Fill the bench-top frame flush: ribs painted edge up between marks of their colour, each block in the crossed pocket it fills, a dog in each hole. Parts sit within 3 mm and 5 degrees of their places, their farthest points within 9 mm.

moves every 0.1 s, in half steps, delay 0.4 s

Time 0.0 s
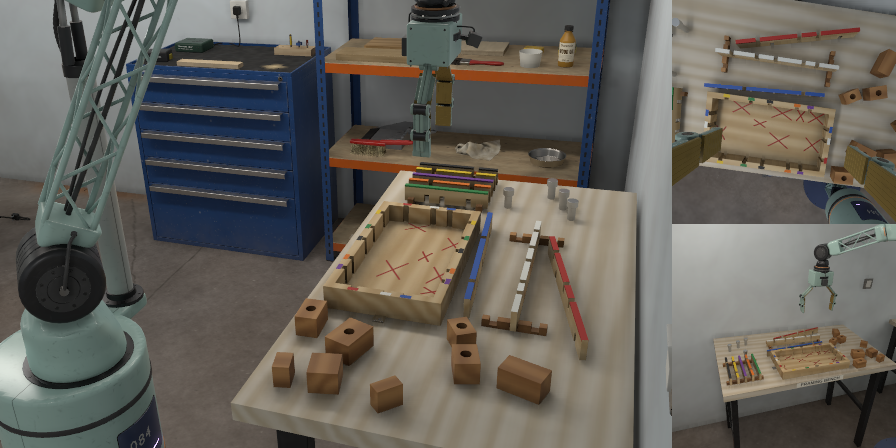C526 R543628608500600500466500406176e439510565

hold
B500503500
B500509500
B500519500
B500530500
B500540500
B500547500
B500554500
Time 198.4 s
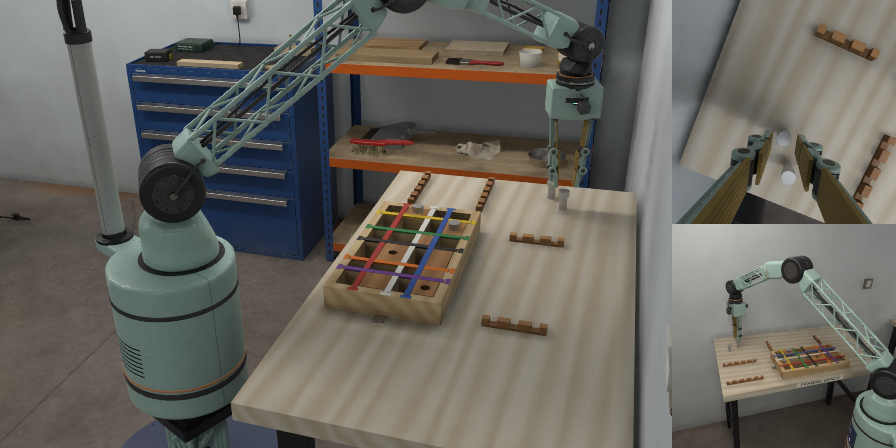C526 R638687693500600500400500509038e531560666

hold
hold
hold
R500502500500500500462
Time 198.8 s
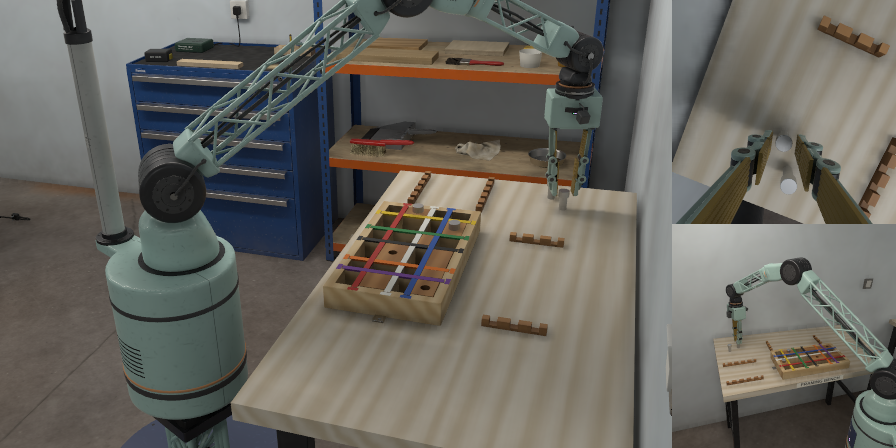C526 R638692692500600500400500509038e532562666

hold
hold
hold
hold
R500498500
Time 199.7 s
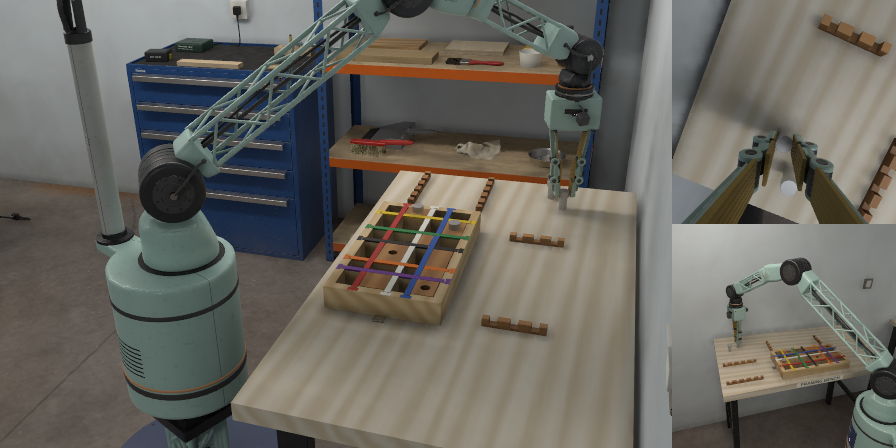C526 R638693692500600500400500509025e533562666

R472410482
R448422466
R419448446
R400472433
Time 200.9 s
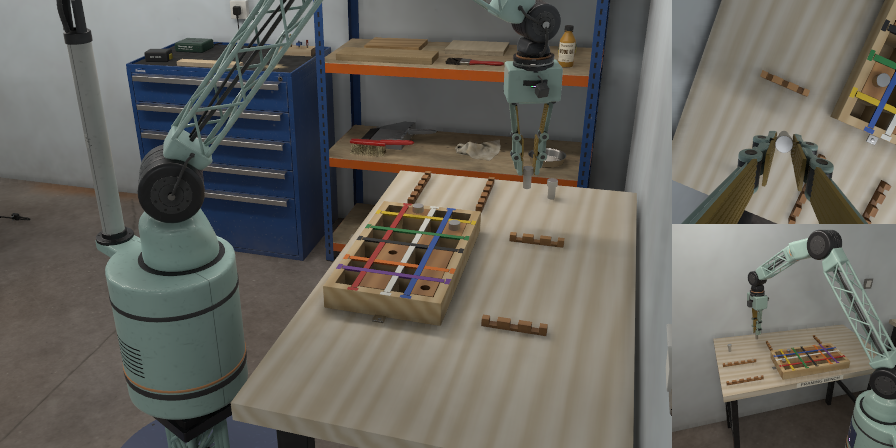C526 R606669672502600501400502509025e502528652

R389498427
R389500427
R389500425
R390500424
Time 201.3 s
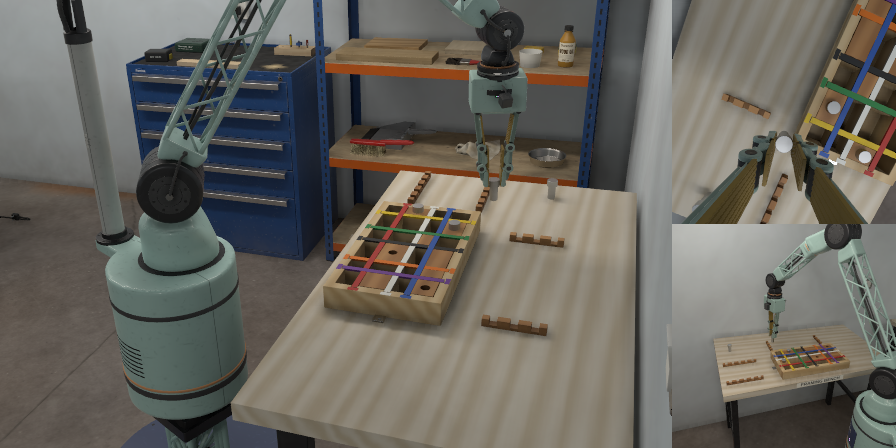C526 R583669656502600501400502509025e485516644

R389498425
R389500427
R392506428
R399514432
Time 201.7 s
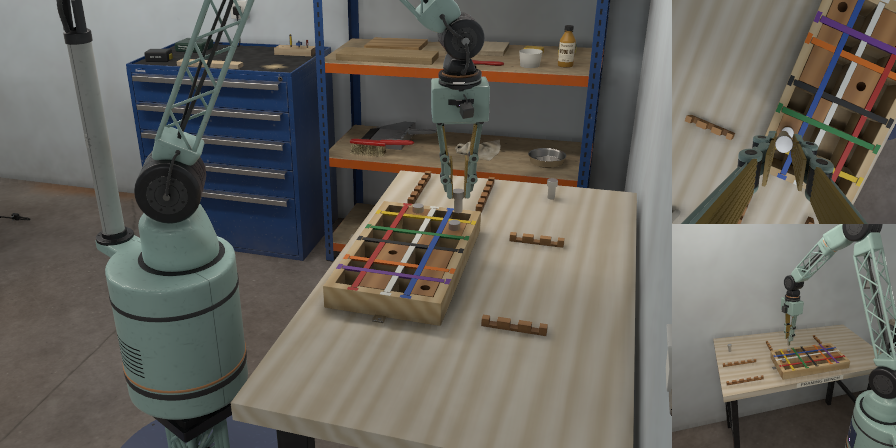C526 R560669642502600501400502509025e469507637

R421526445
R444536461
R469538479
R488532489
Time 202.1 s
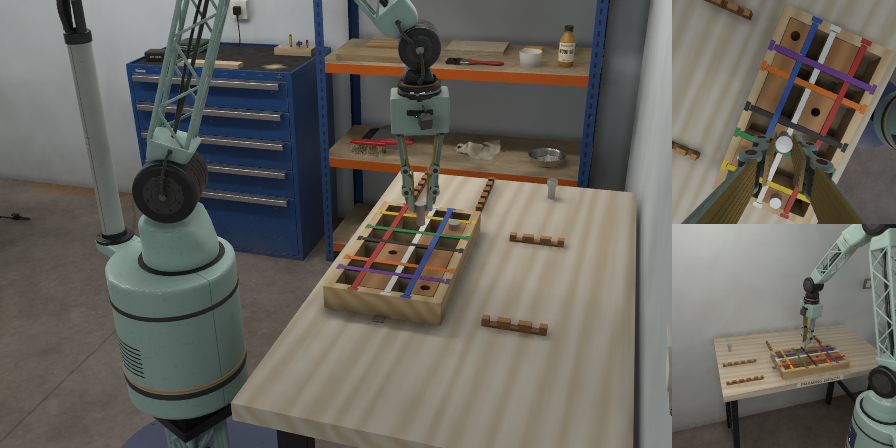C526 R537669627502600501400502509025e452501631

hold
R502506499
hold
hold
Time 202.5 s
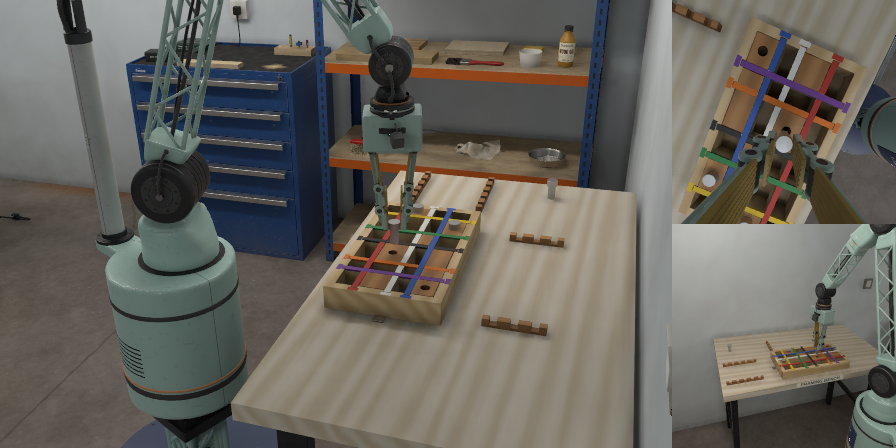C526 R524676618501600501400501509025e449500628

hold
R500502500
R500506500
R500510500
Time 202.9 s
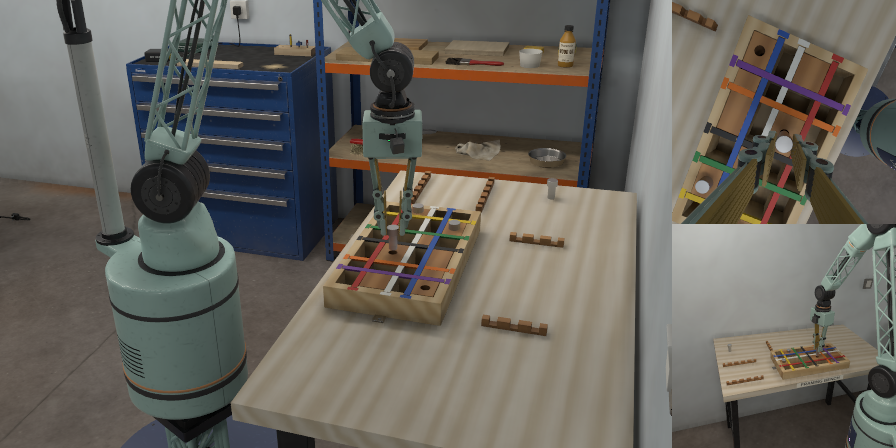C526 R524678618500600500400500509025e451501628

R500510500
R500510500
R500510500
R500512500
R500512500
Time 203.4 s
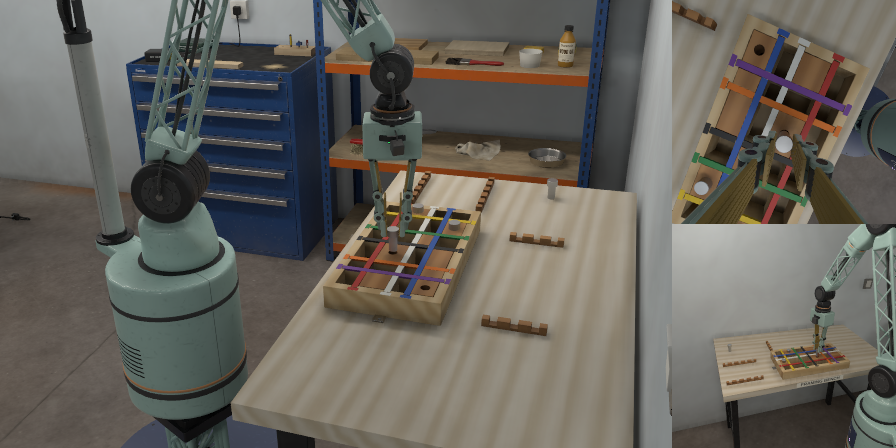C526 R524679618500600500400500509025e452501628

R500510500
R500510500
R500510500
R500512500
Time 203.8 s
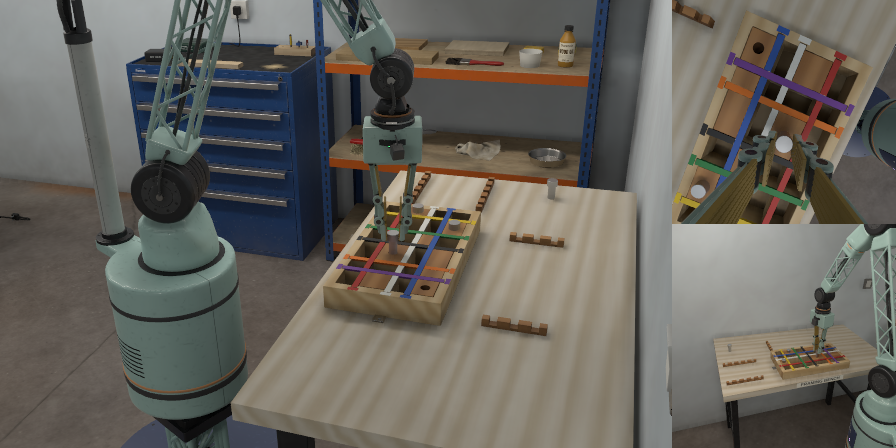C526 R524681618500600500400500509025e454502628

R500512500501500502500
R500512500
R500512500
R500510500
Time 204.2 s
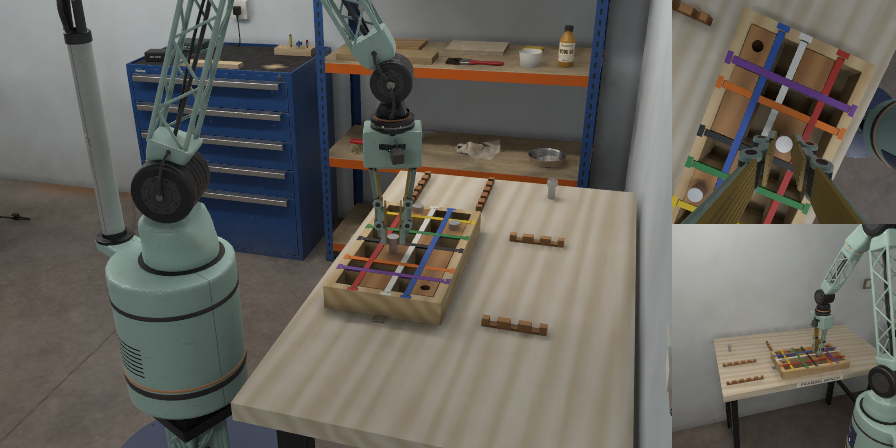C526 R524684618500600500400500509025e456503627

R500510500
R498510501
R500512500
R500510500
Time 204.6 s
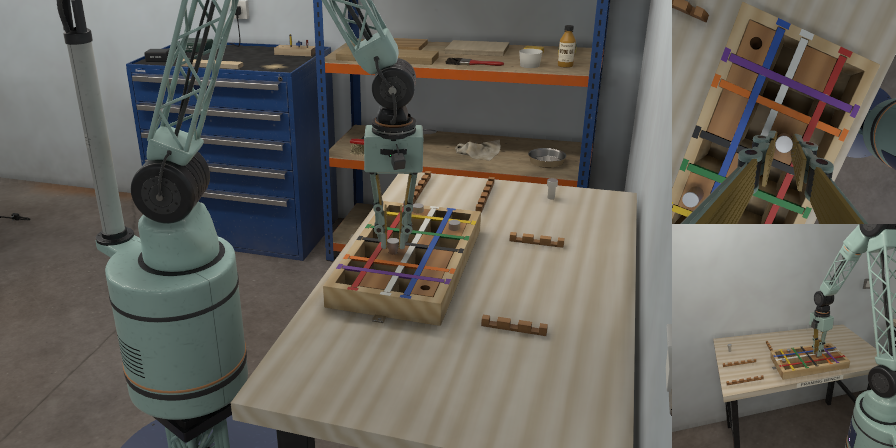C526 R524686618499600500400499509025e459504627

R500506500
hold
hold
R500502500500500500513
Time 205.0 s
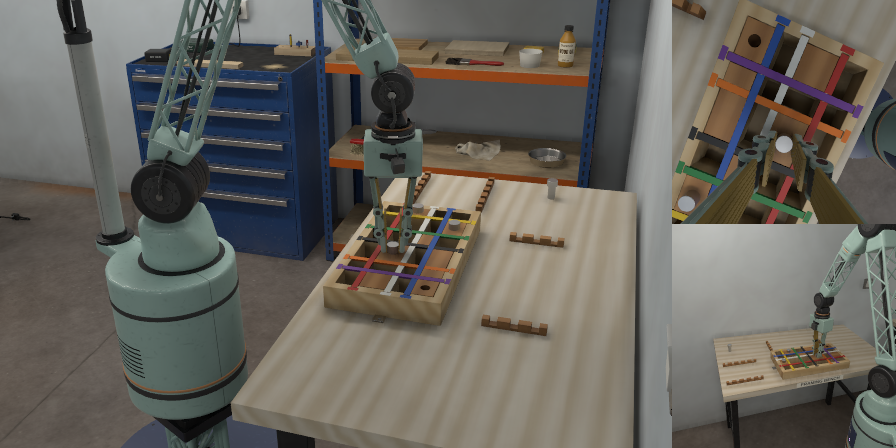C526 R524689618499600500400499509025e461505627

hold
hold
hold
R500496500
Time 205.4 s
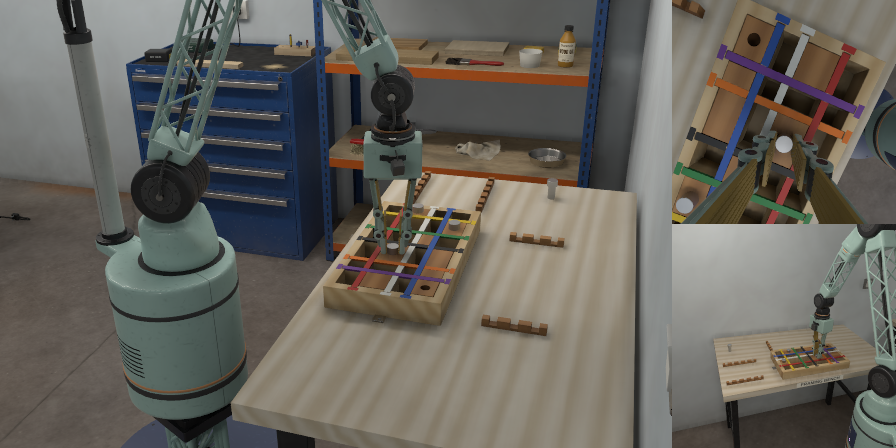C526 R524689618499600500400499509025e462505626

R500482500
R503464503
R517450513
R536446530
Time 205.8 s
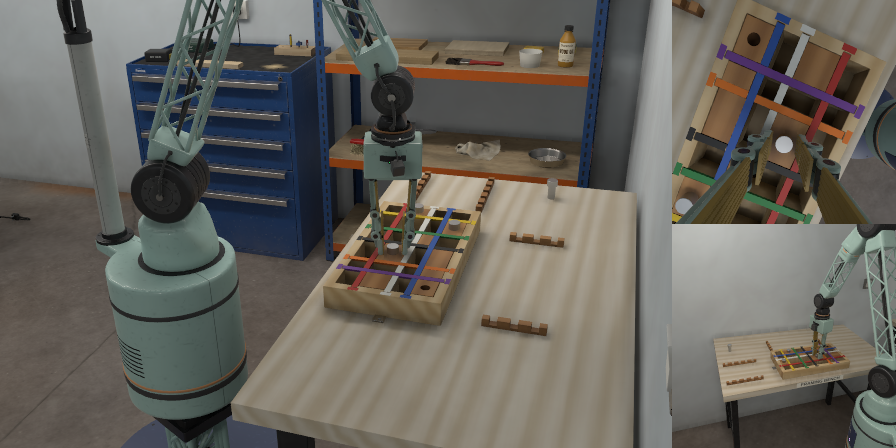C526 R524690618499600500400499509038e462505626

R563462552
R584482570
R599498582
R600502584
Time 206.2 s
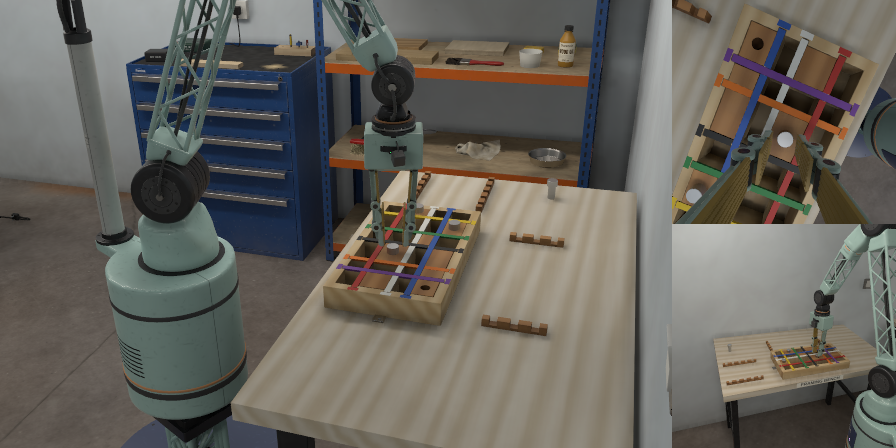C526 R525683619500600500400500509038e457503628

R602502585
R602502585
R602502585
R602502585
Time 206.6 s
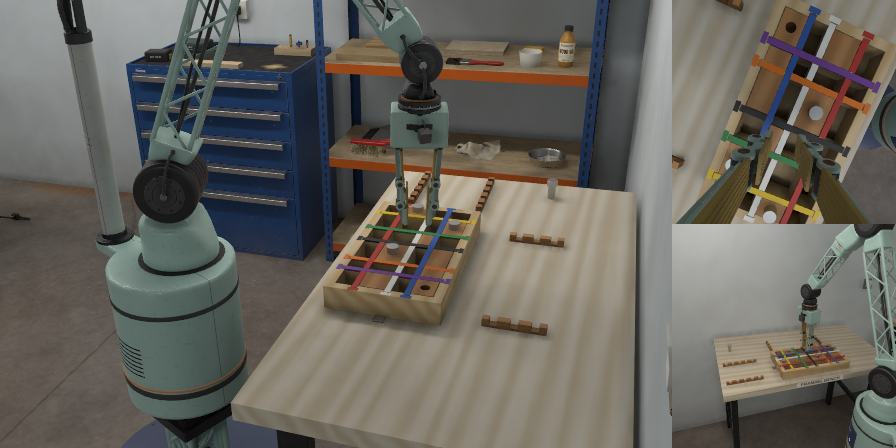C526 R541678632498600499400498509038e463505634

R602502585
R602502585
R602504585
R602504585
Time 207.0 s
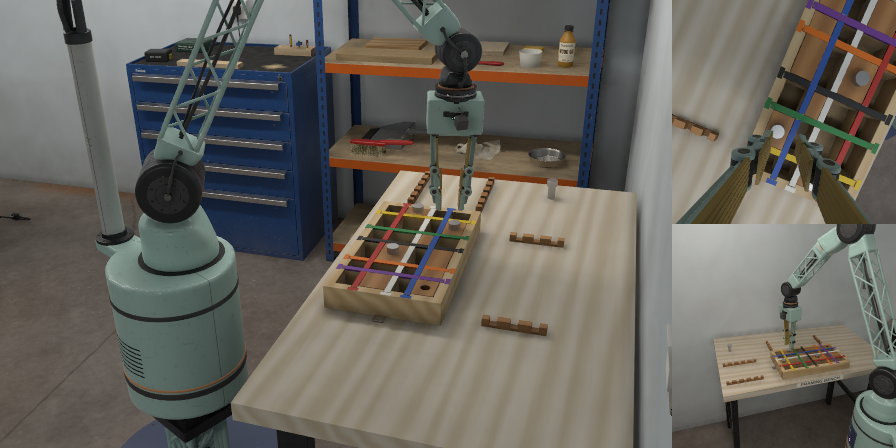C526 R561677649498600498400498509038e478512642

R602502585502500495500
R604502584
R602504585
R602504585
